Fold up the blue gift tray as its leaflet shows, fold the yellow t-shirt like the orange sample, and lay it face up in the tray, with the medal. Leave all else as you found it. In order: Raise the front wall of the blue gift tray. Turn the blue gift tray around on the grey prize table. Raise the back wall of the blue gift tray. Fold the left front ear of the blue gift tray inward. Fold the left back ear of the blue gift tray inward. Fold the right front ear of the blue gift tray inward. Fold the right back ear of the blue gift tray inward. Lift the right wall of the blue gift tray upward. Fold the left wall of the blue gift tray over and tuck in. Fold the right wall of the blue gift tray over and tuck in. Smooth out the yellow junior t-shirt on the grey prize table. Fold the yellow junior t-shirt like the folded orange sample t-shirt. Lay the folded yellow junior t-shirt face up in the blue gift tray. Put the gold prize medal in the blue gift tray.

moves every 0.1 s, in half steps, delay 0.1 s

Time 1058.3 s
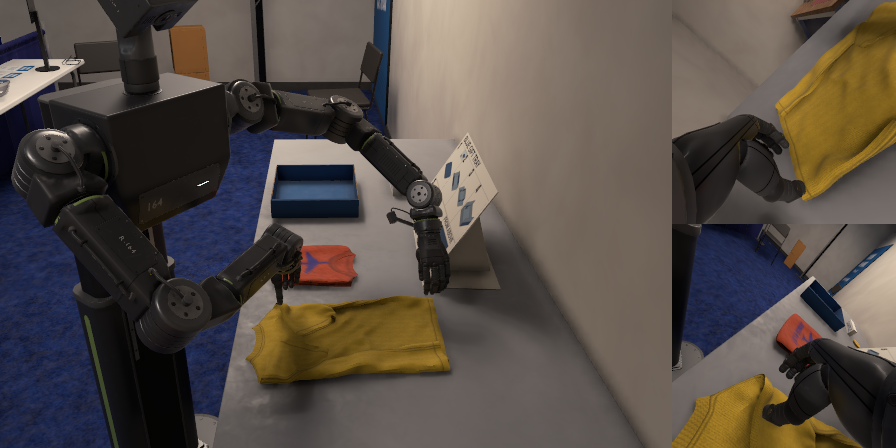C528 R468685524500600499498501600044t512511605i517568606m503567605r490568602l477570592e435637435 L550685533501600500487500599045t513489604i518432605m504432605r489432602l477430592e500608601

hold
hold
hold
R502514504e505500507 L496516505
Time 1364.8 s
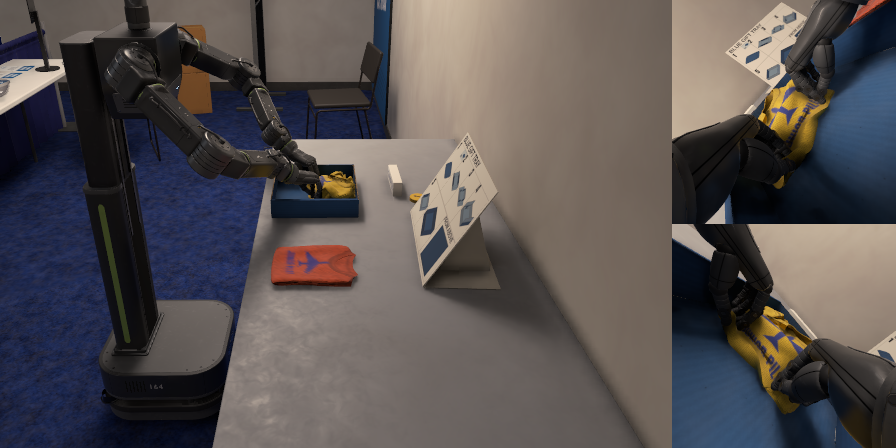C528 R481697677526596513584471546000t511543602i518538604m503543604r489540603l476541592e419632598 L477697704521597490412524542002t513464604i517449606m503451605r489457602l477456592e416623777

R493472496510500485500t502473503i501529502m500520502r500525500l500524500
R491482495507500485500t502469503i501525501
R490488497506502489500i499513499m500511500r502508499l501509499
R494494498504500493500t500491500r501504499l502505499
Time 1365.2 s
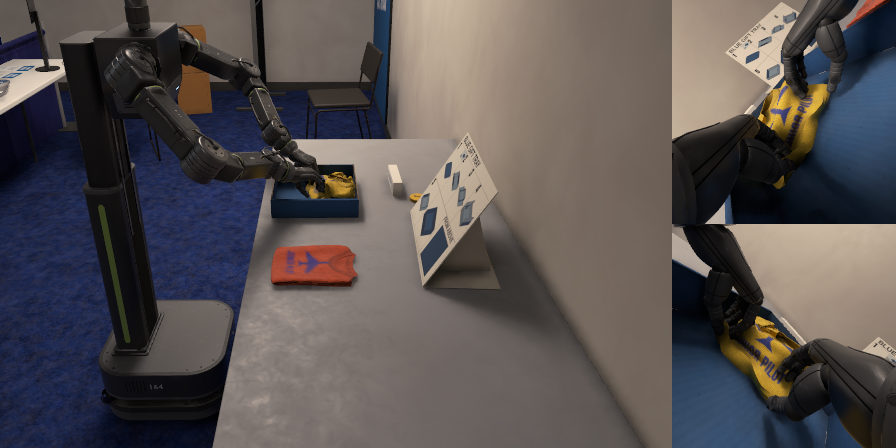C528 R480692676533592518581462544035t513517604i519565606m503563606r489566603l475565593e416634594 L477697704521597490412524542002t513464604i517449606m503451605r489457602l477456592e416623777

hold
hold
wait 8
R499502502
hold
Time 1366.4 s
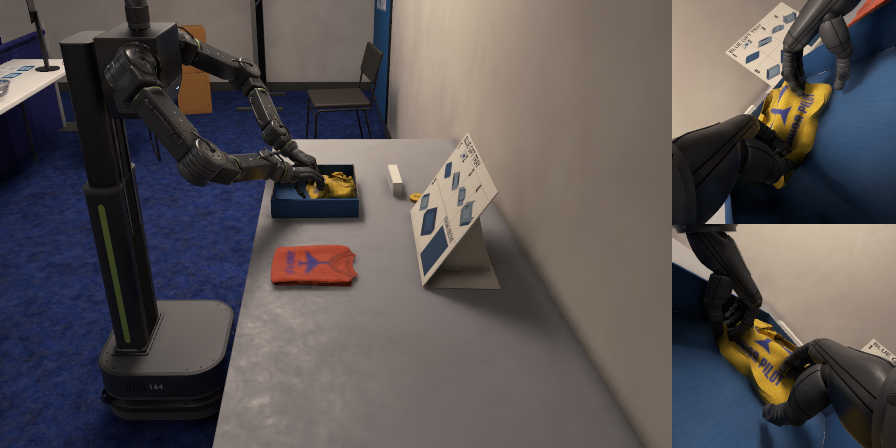C528 R480692676535591519580460544044t513511604i518567605m503567605r489568602l477569592e414635593 L477697704521597490412524542002t513464604i517449606m503451605r489457602l477456592e416623777

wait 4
R500500500
R500504500
R500506500
R500510500
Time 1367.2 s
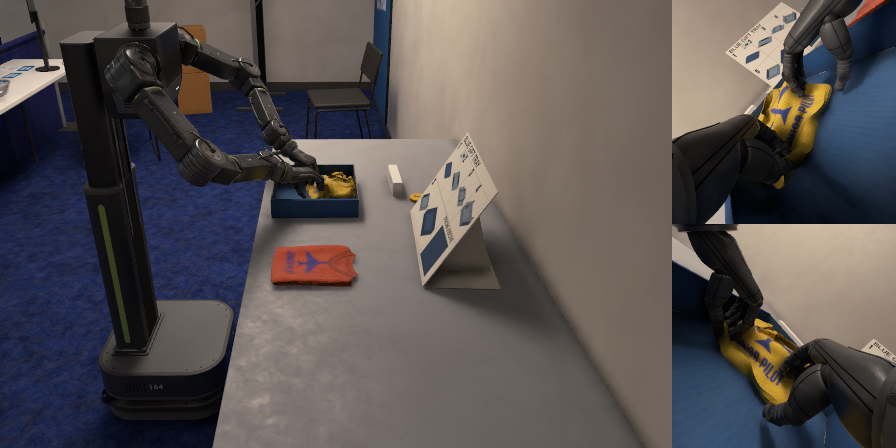C528 R480693676535591519580460544044t513511604i518567605m503567605r489568602l477569592e414636594 L477697704521597490412524542002t513464604i517449606m503451605r489457602l477456592e416623777

R500510500
R499510502500502500500
R499510502
R499510502
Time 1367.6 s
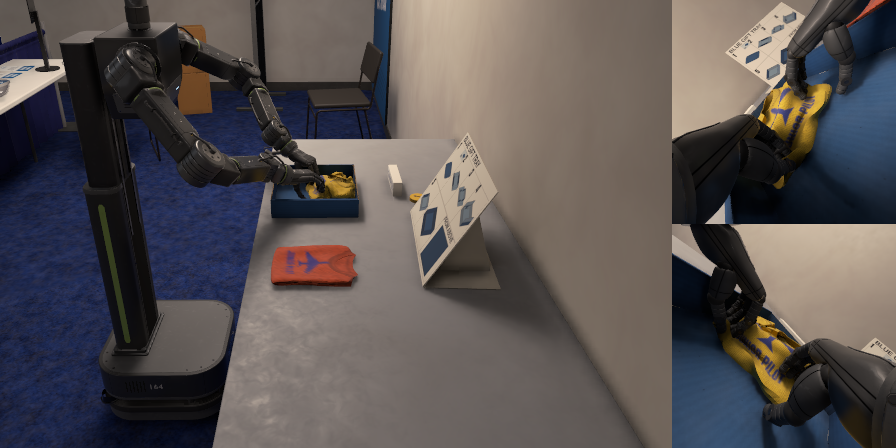C528 R480694676536591519581460543044t513511604i518567605m503567605r489568602l477569592e413637595 L477697704521597490412524542002t513464604i517449606m503451605r489457602l477456592e416623777

R500510500
R499510502
R499512502
R500500500 L500500500500500500500
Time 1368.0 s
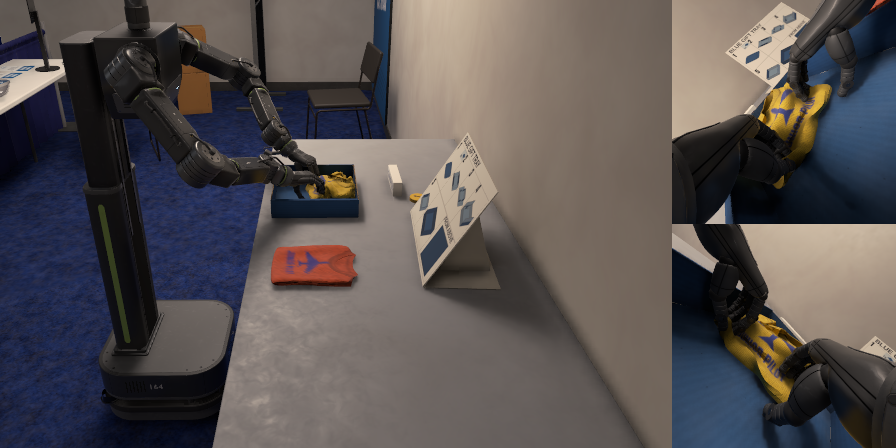C528 R480695676536591519581460543043t513512604i518567605m503567605r489568602l477569592e413638595 L477697704521597490412524542002t513464604i517449606m503451605r489457602l477456592e416623777

R502498501t500498501
hold
hold
Rt500499500
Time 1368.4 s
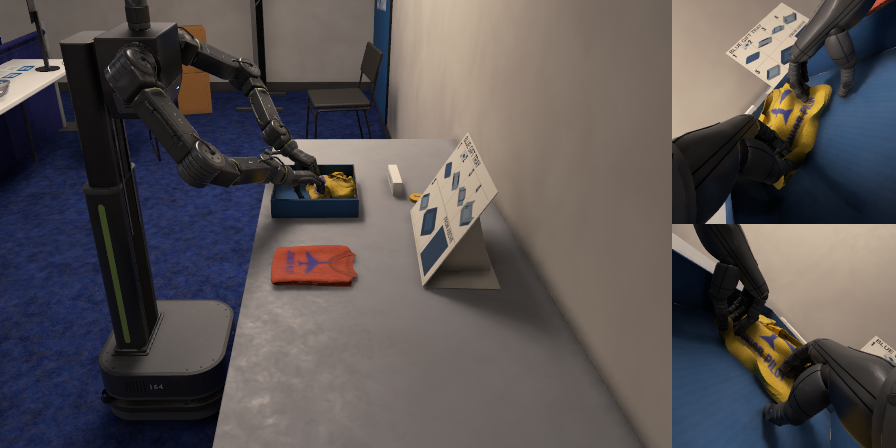C528 R480695676535592519581460543044t513511605i518567605m503567605r489568602l477569592e413637595 L477697704521597490413524542002t513464604i517449606m503451605r489457602l477456592e416623777

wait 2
R500502500t500504500i500495500m500495500r500495500l500496500
Rt500505500
R502504501i500495500r500495500l500496500
Rt500504500i500495500m500496500r500495500l500496500
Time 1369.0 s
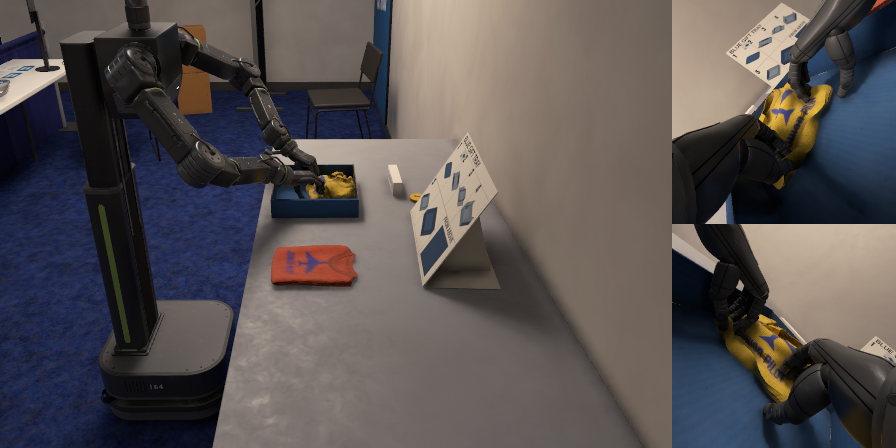C528 R480695676535592519581460543038t513513605i518564605m503564605r489565602l477566592e413638595 L477697704521597490413524542002t513464604i517449606m503451605r489457602l477456592e416623778

R500502503t500504500i500495500m500496500r500495500l500496500
R502504501t500504500i500495500m500496500r500495500l500496500
R503504503t500505500i500495500m500496500r500495500l500495500
Rt500504500i500495500m500496500r500495500
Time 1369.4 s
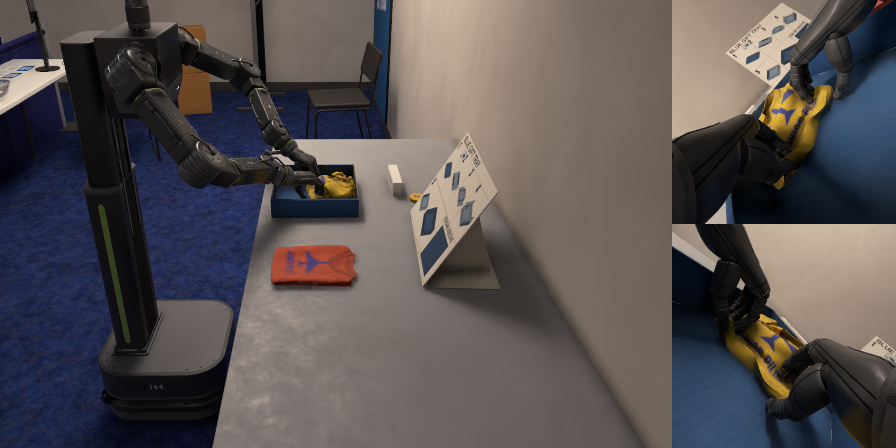C528 R480696677535592519581460543028t513518605i518558605m504559605r489559602l477562592e413638596 L477697704521597490413524542002t513464604i517449606m503451605r489457602l477456592e416623778

R502502501t500504500i500495500m500496500r500495500l500495500
R502502501t500504500i500495500m500496500r500495500l500495500
R502502501t500504500i500495500m500496500r500494500l500495500
R502502501t500504500i500495500m500496500r500494500l500495500
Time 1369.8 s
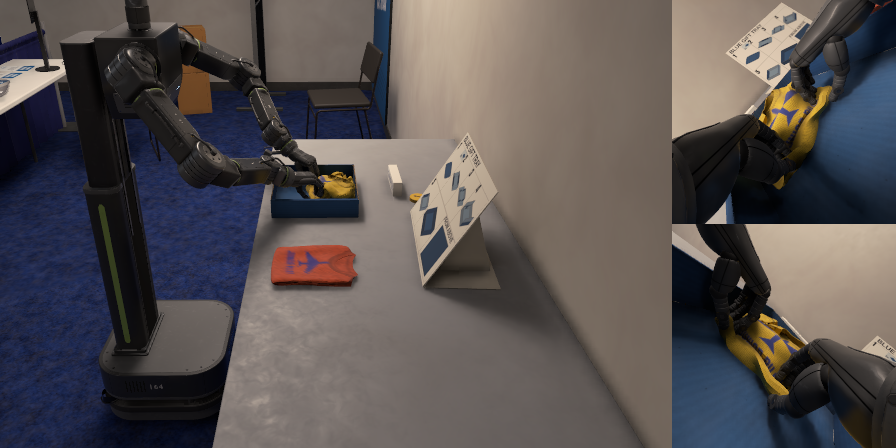C528 R481696677535592519581460543016t513524605i518551605m504554605r489552602l477555592e413638596 L477697704521597490413524542002t513464604i517449606m503451605r489457602l477456592e416623778

R502504501t500505500i500495500m500496500r500494500l500495500
Rt500505500i500494500m500496500r500494499l500495500
R502504501t500505500i500494500m500496500r500493499l500495500
Rt500506500i500493499m500495500r500494499l500495500
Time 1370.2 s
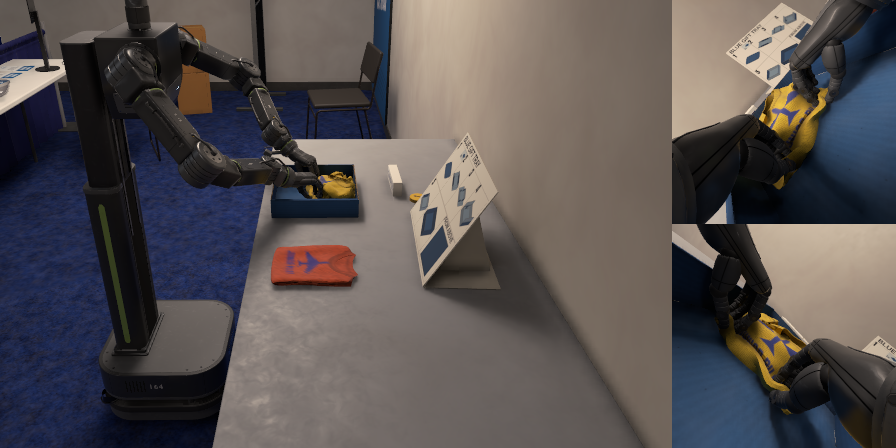C528 R481697677536591519581460543007t513528605i518546606m504549605r489546603l477549592e413638597 L477697704521597490413524542002t513464604i517449606m503451605r489457602l477456592e416623778

Rt500506500i500492498m500495500r500494500l500495500
Rt500508499m500495500r501494500l500494500
Rt499503499m500494499l500495500
Ri499497499m500493499
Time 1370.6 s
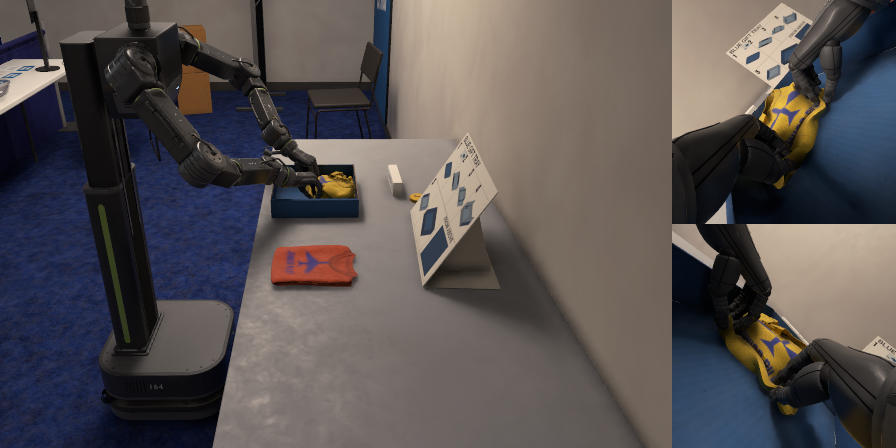C528 R481697677536591519581460543003t513530606i518543606m503547606r489542603l477543592e413638597 L477697704521597490413524542002t513464604i517449606m503451605r489457602l477456592e416623777

Rm500492499
Rt501520493i498490496m501495497
Rt503534484i498483492m501492494
Rt506544474i497477488m501488492
hold
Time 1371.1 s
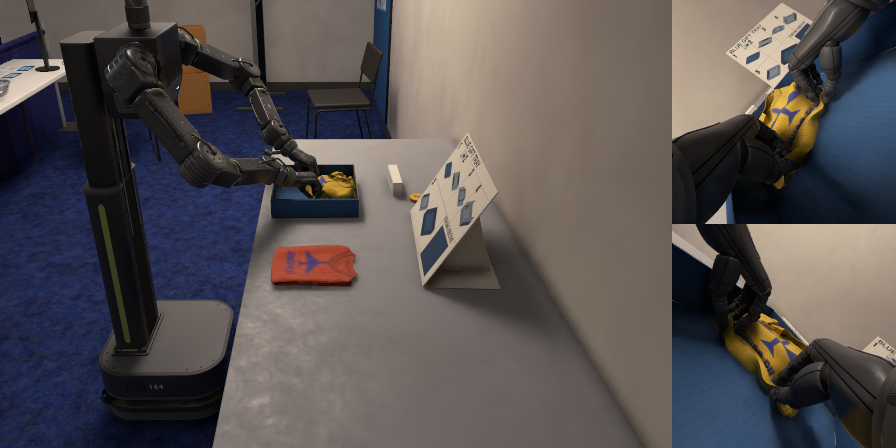C528 R482697678536591519581459543001t513531605i517543606m503545606r490540604l477540592e413638597 L477697704521597490413524542002t513464604i517449606m503451605r489457602l477456592e416623777

hold
Rm499488493r501493496
hold
hold
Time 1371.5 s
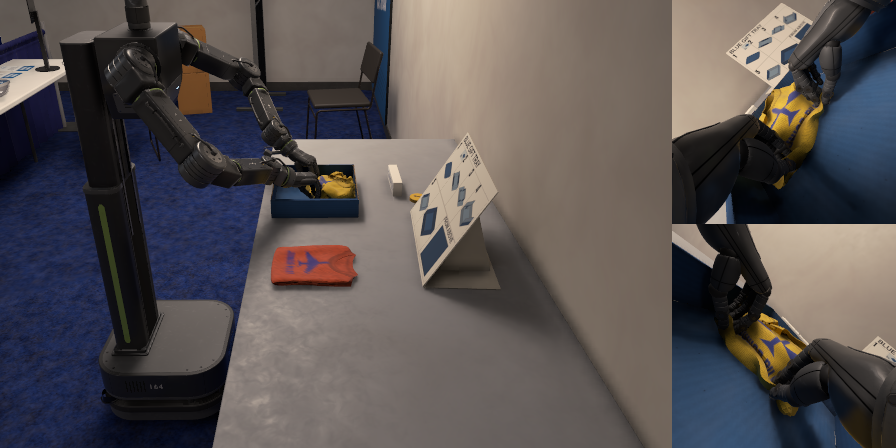C528 R481697678536591519581459543000t513532605i518543606m502544606r489538602l477540592e413638597 L477697704521597490413524542002t513464604i517449606m503451605r489457602l477456592e416623778

Ri496476487m503489494
hold
hold
hold
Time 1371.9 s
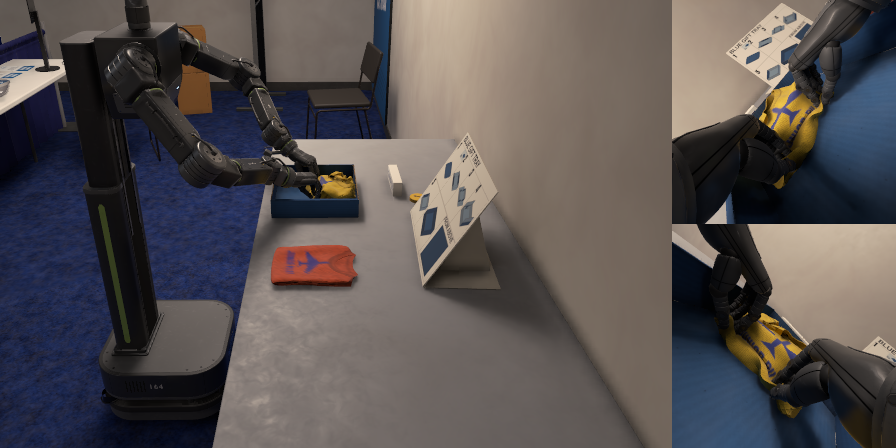C528 R481697678536591519581459543000t514532605i518543606m503544605r490536601l477540592e413638597 L477697704521597490413524542002t513464604i517449606m503451605r489457602l477456592e416623778

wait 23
R498494499499500504500 L499494502
R498484499496500507500 L499484502
R498476499495500509500 L500476500498500499500
R497472497494500511500 L500474500
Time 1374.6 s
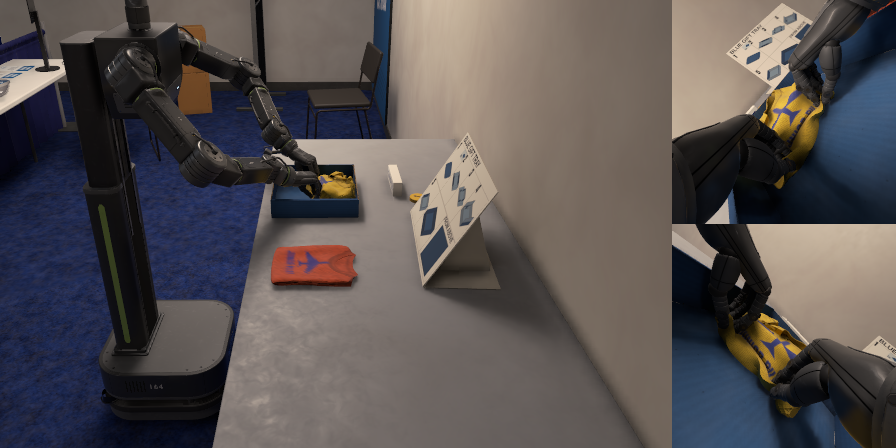C528 R481696677534592518581461543000t514532605i519543606m504544606r490535601l477540592e414637597 L477696704521597490413524542002t513464604i517449606m503451605r489457602l477456592e416623778

R495470496494500511500 L499472502
R494470498495498512500 L497470500
R496470499495498512500 L498470499500500497500
R496472499494500511500 L498472499
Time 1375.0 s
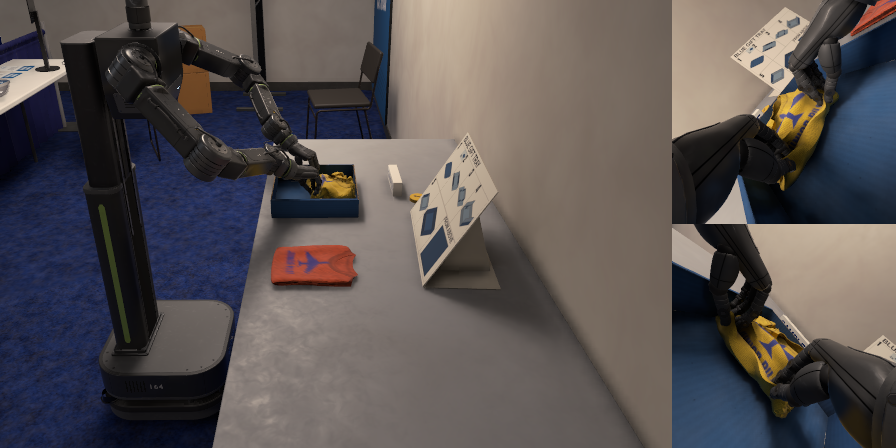C528 R481691677527595515584469545000t514532605i519543606m504544606r490534600l477540592e419631595 L477690704522597489413525542002t513464604i517449606m503451605r489457603l477456592e416620780

R496472499494500511500 L500472500500500500500
R496472499495500509500e521468497 L500472500502500504500
R496472499496500507500e520468498 L500472500503500505500
R494472498496500507500 L500472500503500505500
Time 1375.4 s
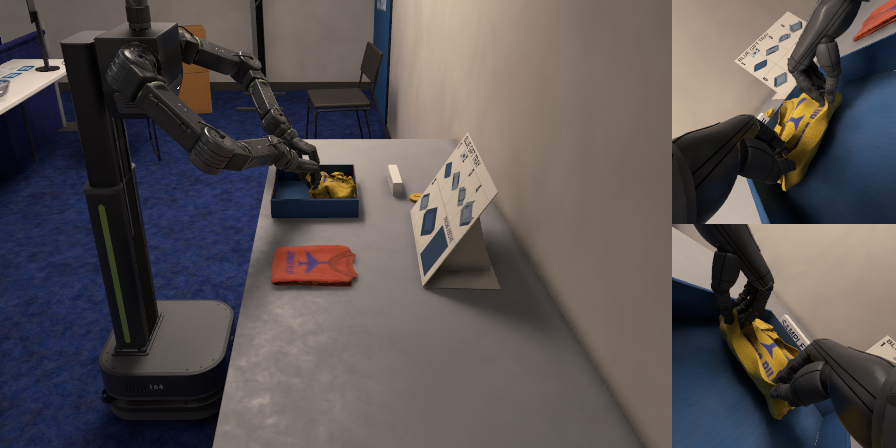C528 R480687677522597512585474546000t514532605i519543606m504544606r490534600l477540592e421627594 L477686704522597489413524542002t513464604i517449606m503451605r489457603l477456592e417618781

R494472498496500507500 L501472498503500505500
R493472499 L501472498502500507500
R494472501498500506500 L500472500502500507500e517466498
R494470501496500507500 L500472500502500507500e515470497
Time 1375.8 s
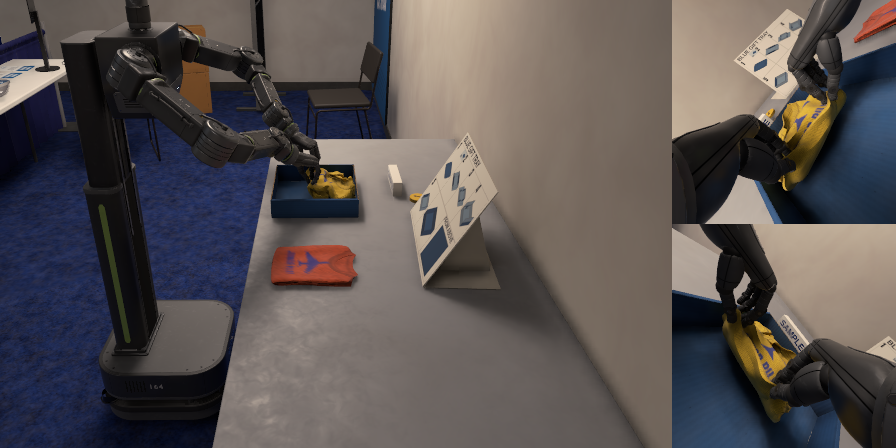C528 R480682676519598510586479546000t514532605i519543606m504544606r490534600l477540592e424623593 L478682704519598491412521543002t513464604i517449606m503451605r489457603l477456592e419613781

R496472502496500507500 L501470498503500505500e515468497
R497470500495500506500 L501470498505500507500
R497472500495500506500 L501470498505500507500
R497470500495498506500 L498472499504500508500
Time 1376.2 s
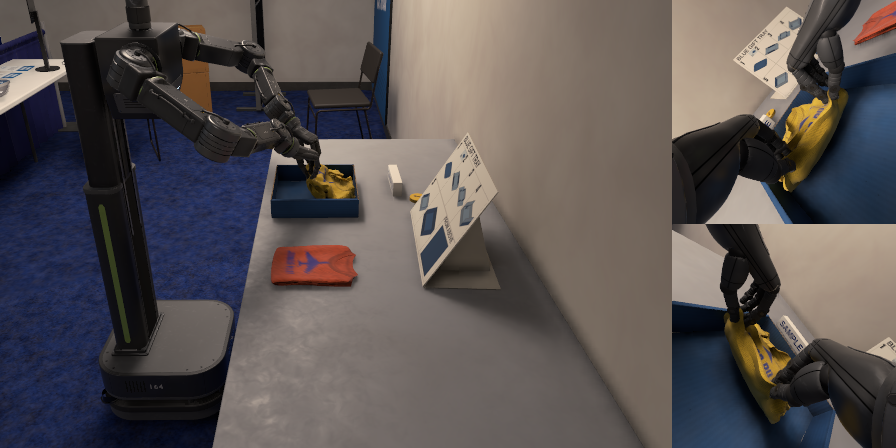C528 R479677676515599508587483546000t514532605i519543606m504544606r490534600l477540592e425619593 L478677704515599493411517543002t513464604i517449606m503451605r489457603l477456592e421608781

R497472500496500507500 L498472499504500508500
R497470500496500507500 L500472500502500507500
R497472500496500507500 L501472498503500505500
R496472502498500506500 L501472498503500505500
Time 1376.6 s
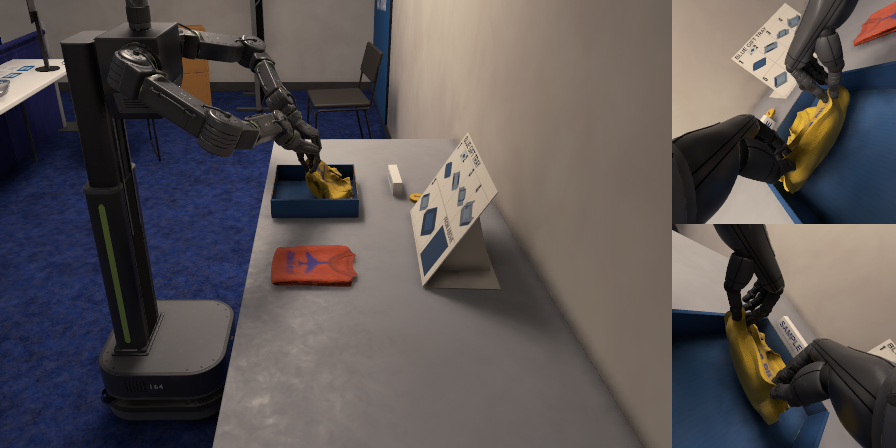C528 R479673676510599506588488547000t514532605i519543606m504544606r490534600l477540592e427615593 L478672704510599495411511543002t513464604i516449606m503451605r489457603l477456592e423603781

R497480500 L498480499
R497488500499500502500
hold
hold
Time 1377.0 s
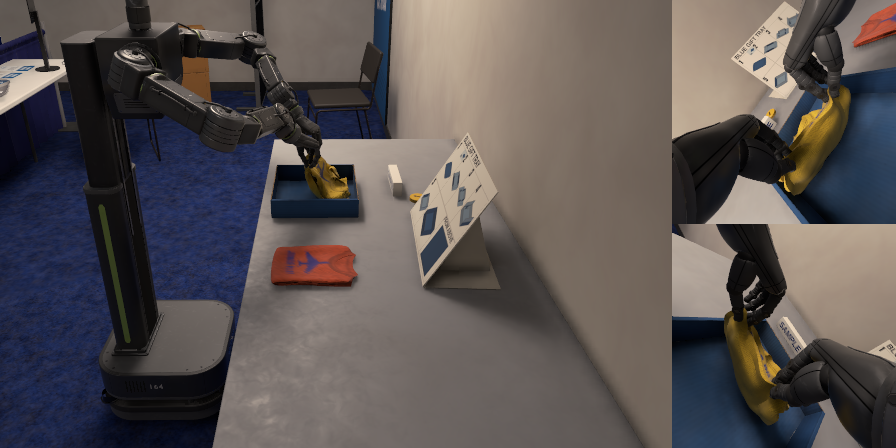C528 R479669677508600504588491547000t514532605i519543606m504544606r490534600l477540592e428613593 L478669704508600496410509543002t513464604i516449606m503451605r489457603l477456592e424600781

hold
hold
hold
R497498497
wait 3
R490504500 L491504498502498501500
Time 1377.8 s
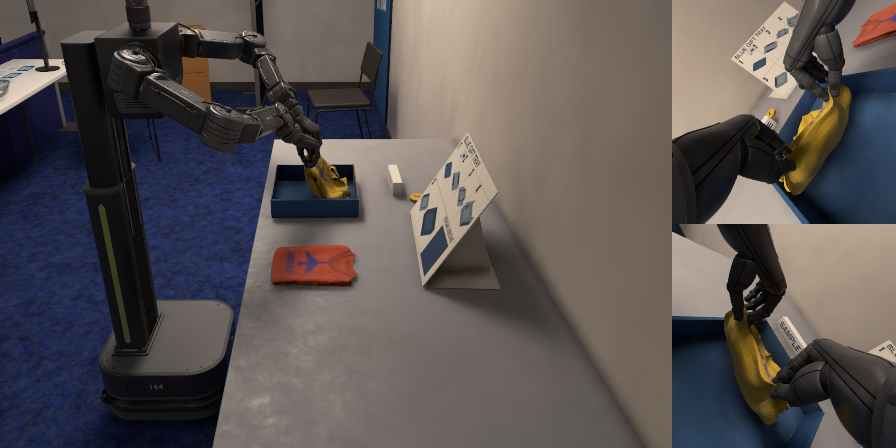C528 R478669676508600504588491547000t514532605i519543606m504544606r490534600l477540592e428613593 L478669704508600496410509543002t513464604i516449606m503451605r489457603l477456592e424600781

R483510499500500503500 L484508497
R476514498499500504500 L478512498502500504500
R476514498 L477514496502500504500
R476512498497500503500 L474514497
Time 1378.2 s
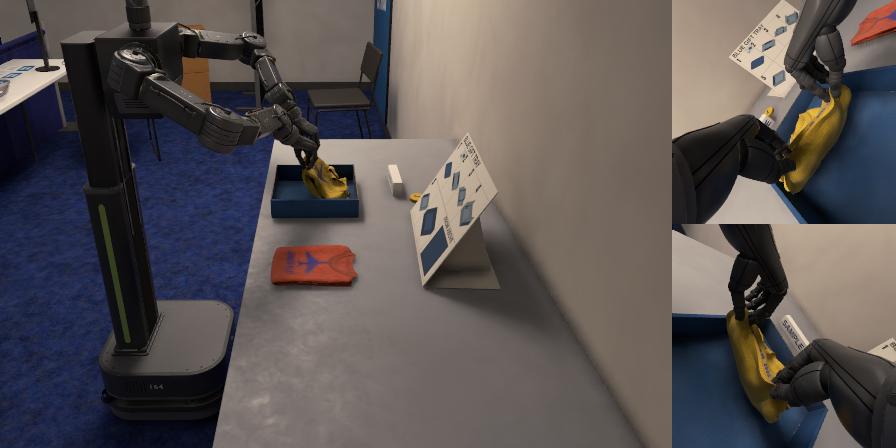C528 R475671676506600504588493547000t514532605i519543606m504544606r490534600l477540592e428614593 L475671704506600497410507543002t513464604i516449606m503451605r489457603l477456592e423602781

R476514498497500503500e498500499 L475514495502498504500
R477516496 L477514496
R478516498499500504500 L478516498502500504500
R480518499498500506500 L480520499502500504500
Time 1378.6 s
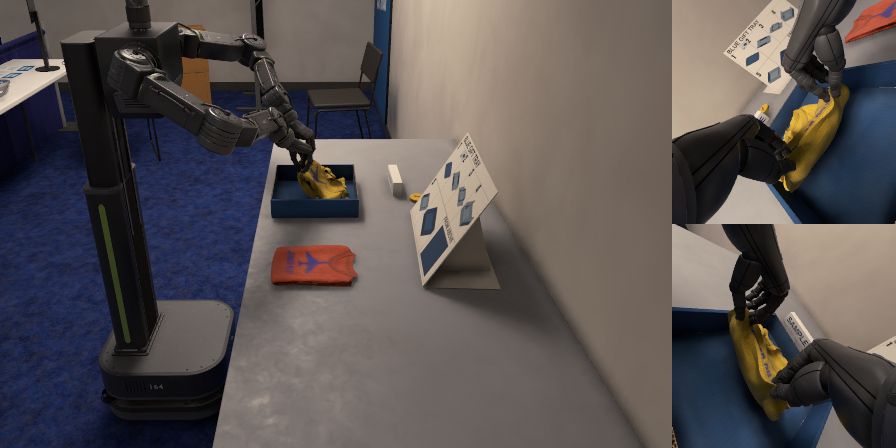C528 R472674676504600503588495547000t514532605i519543606m504544606r490534600l477540592e427615592 L472674703504600498410504543002t513464604i516449606m503451605r489457603l477456592e423603780

R482518500 L480520499502500504500
R482520500497500503500 L480520499502500504500
R482520500497500503500 L480520499502500504500
R480520499498500506500 L482520500503500505500
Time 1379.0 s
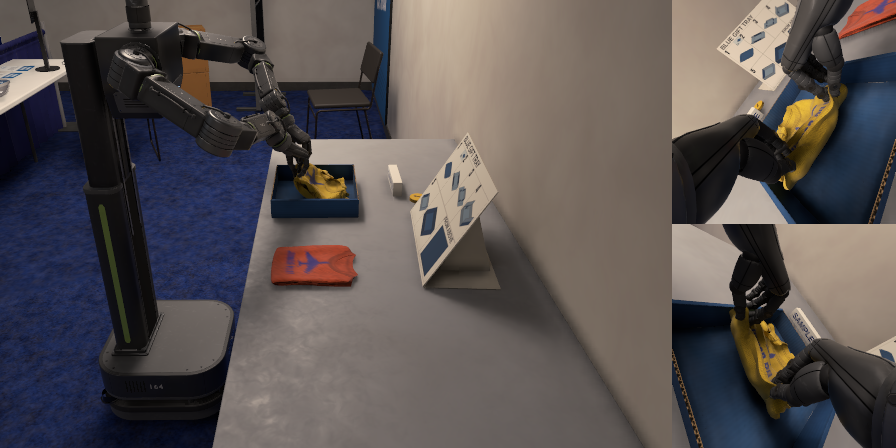C528 R469677676502600501588498547000t514532605i519543606m504544606r490534600l477540592e427616593 L469677703502600499410502543002t513464604i516449606m503451605r489457603l477456592e423605780

R482520500 L483520499
R482522500498500506500 L484522500503500505500
R484522500 L486524498e505506491
R487524500496500505500 L487524500503500505500
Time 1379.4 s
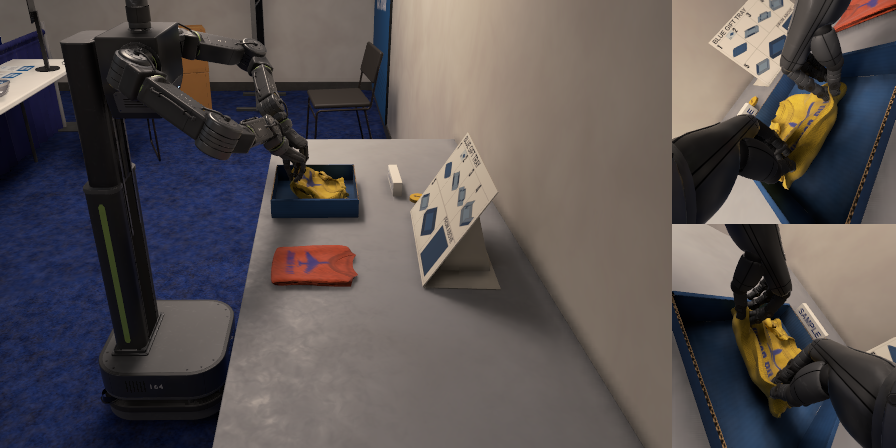C528 R466681676499600500588501547000t514532605i519543606m504544606r490533600l477540592e426618593 L466681703499600500410499543002t513464604i516449606m503451605r489457603l477456592e423607780

R487524500 L487522500
R487524500496500505500 L487522500503500505500
R487522500498500506500 L487522500
R492514501 L491516498502500504500
